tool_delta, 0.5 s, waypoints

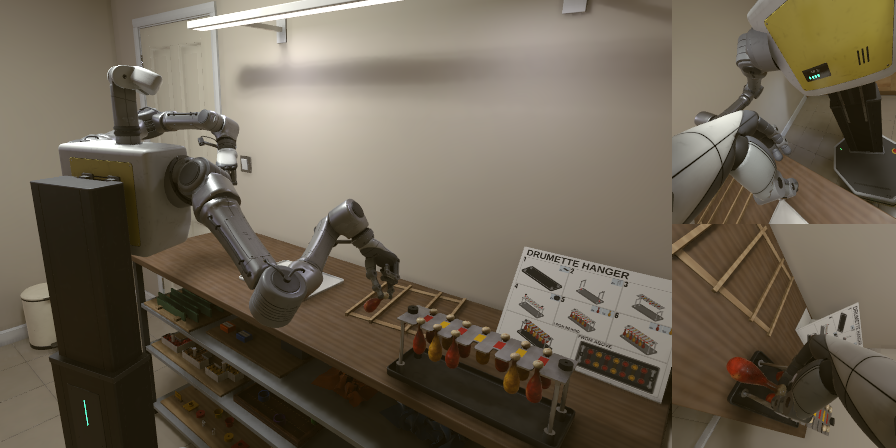R 142 495 1080, 13 80 -59, 82 25 52, 7, tips 16 34 134, 17 65 135, 7 48 68, -11 46 60. L -372 303 1455, 0 100 0, -27 0 96, 35, tips 14 -25 134, 25 -77 136, 7 -76 135, -11 -44 71. Base. Camera 691, 0 27 96, 100 -2 0

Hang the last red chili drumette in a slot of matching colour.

R388430602531500555493t500508498i501492498m500500500r500500500 L500500500t500500500r500500499 B500500500
